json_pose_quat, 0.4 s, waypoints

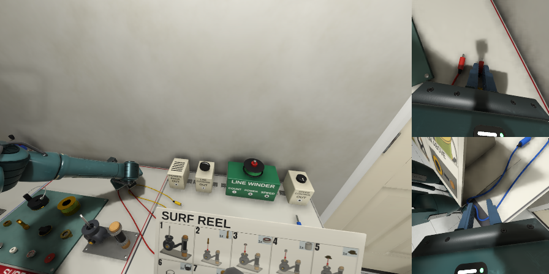R 190 -307 21, 32 59 -74, 88 -47 1, 28. L 538 447 16, 37 53 -76, 82 -57 0, 10. Base. Camera 116 12 589, 82 12 -56, 15 -99 0
{"right": {"position": [0.190, -0.307, 0.021], "rotation": [0.184, -0.798, -0.482, -0.311], "gripper": 0.028}, "left": {"position": [0.538, 0.447, 0.016], "rotation": [0.159, -0.832, -0.437, -0.304], "gripper": 0.010}, "base": [0.000, 0.000, 0.000]}

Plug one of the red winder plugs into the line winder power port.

{"right": {"position": [0.207, -0.315, 0.046], "rotation": [0.184, -0.799, -0.482, -0.309]}, "left": {"position": [0.534, 0.442, 0.041], "rotation": [0.158, -0.833, -0.437, -0.302], "gripper": 0.000}}
